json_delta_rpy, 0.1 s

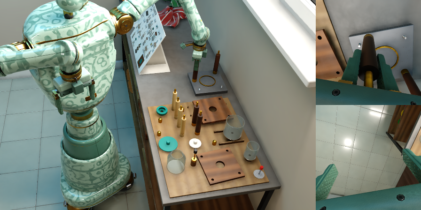R 430 -181 489, 0 0 -100, 0 100 0, 110. L 234 597 169, 1 0 -100, -63 78 -1, 25. Base. Camera 1249 -489 1314, -55 45 -70, 61 79 3

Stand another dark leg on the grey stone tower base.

{"left": {"position": {"x": -8.6, "y": 7.8, "z": -0.3}, "rotation": {"roll": -0.1, "pitch": -0.1, "yaw": 4.3}, "grip": 0.13}}
